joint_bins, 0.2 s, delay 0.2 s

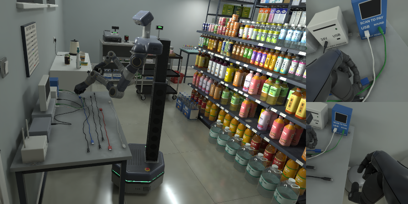R joints 23 18 9 112 31 -102 -11, 444 -274 157, 0 34 -94, 100 0 0, 13, tips 17 27 106, 17 67 107, 7 44 74, -10 40 66, -21 39 60. L joints -12 32 -36 71 -13 -69 83, 568 -56 42, 16 -32 -93, -90 -44 0, 0, tips 18 -42 106, 19 -53 109, 6 -43 74, -10 -41 66, -21 -39 59. Torso joints 613. Base. Camera 106 1787 752, -9 -92 -37, -99 6 10

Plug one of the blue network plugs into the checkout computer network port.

128 128 128 128 128 128 128 35 128 128 128 128 128 128 128 128 128 128 128 128 128 128 128 137 117 128 136 126 133 121 1 126 142 135 126 113 135 128 128 130 128 128 130 128 128 130 128 128 128 128
